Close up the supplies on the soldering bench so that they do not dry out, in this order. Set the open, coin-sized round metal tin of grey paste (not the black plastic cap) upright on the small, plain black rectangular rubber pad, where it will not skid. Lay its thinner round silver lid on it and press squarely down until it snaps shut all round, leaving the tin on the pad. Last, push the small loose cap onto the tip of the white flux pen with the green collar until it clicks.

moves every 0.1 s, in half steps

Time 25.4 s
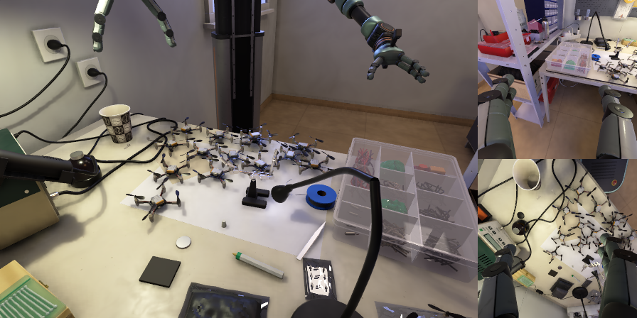C533 R444529406500600500593500538126t500425646i512574647m488574647e387454459 L617563458488533406401503514126t500575645i512426647m488426647e599506578

R499498502 L499498502
R499502502e500504500 L499502502
R499512502e500514500 L499514502e500514500
R501528503e500528500 L499528502e500530500
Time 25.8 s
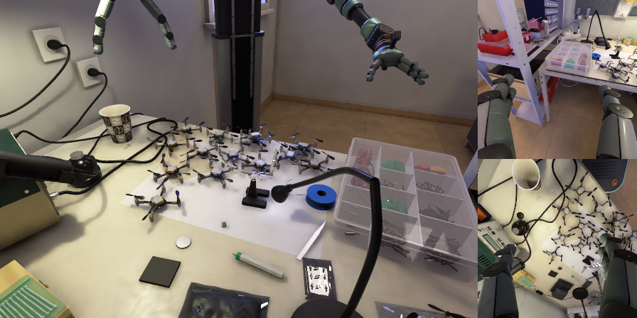C533 R444531406500600500593500538126t500425646i512574647m488574647e387456459 L617565458488533406401503514126t500575645i512426647m488426647e599508578

R501542503e501550503 L501540503e500542500
R501550503e501578509 L501550503e497548497
R499552502e503584509 L499554502e494550494
R499546502e503562505 L499546502e497546497
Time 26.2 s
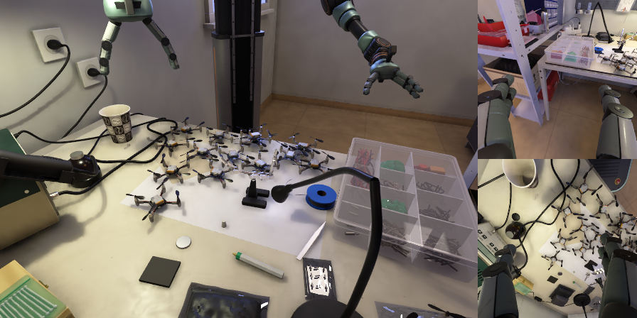C533 R444542406500600500593500537126t500425646i512574647m488574647e387470460 L617576458488533406401503514126t500575645i512426647m488426647e598518577

R499538502e500542500 L499540502e500540500
R501536503e500538500 L501538503e502540501
R501538503e500542500 L501540503e500542500
R499540502e500544500 L501540503e500542500
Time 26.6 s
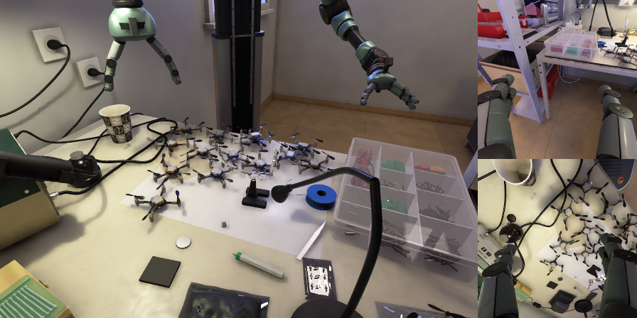C533 R444551406500600500593500538126t500425646i512574647m488574647e387479460 L617585458488533406401503514126t500575645i512426647m488426647e598526577

R499538502e500538500 L499538502e500540500
R499536502e499532497 L499534502e502538501
R501534503e497524495 L499534502e503538503
R501524503e497498489 L499526502e506534506
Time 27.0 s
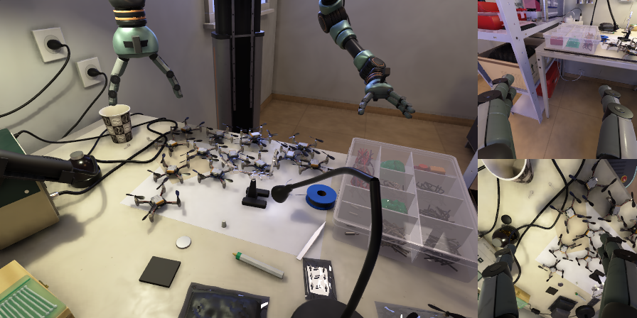C533 R444559406500600500593500538126t500425646i512574647m488574647e387487460 L617593458488533406401503514126t500575645i512426647m488426647e598535577

R499512502e499490491 Le505518504
Re499494497
R499498502
hold
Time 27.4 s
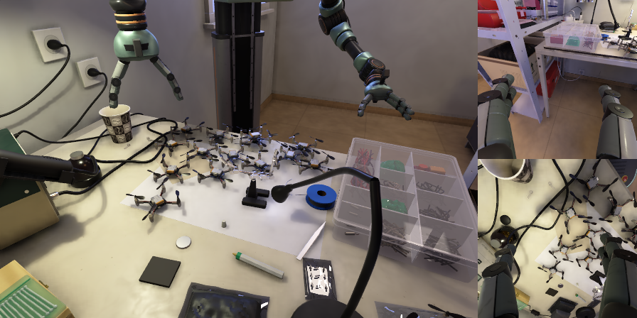C533 R444560406500600500593500538126t500425646i512574647m488574647e387485459 L617594458488533406401503514126t500575645i512426647m488426647e599537578

L500500500
hold
hold
hold
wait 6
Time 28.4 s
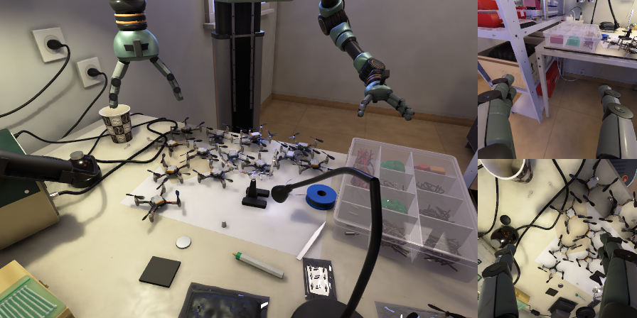C533 R444560406500600500593500538126t500425646i512574647m488574647e387485459 L617594458488533406401503514126t500575645i512426647m488426647e599537578

R516506503502498494500t500502500i500498500m500498500
R531514502504498489500t500511500i500489500m500489500
R535524501506496481500t500512500i500488500m500488500
R529530501509494473500t500511500i500489500m500489500
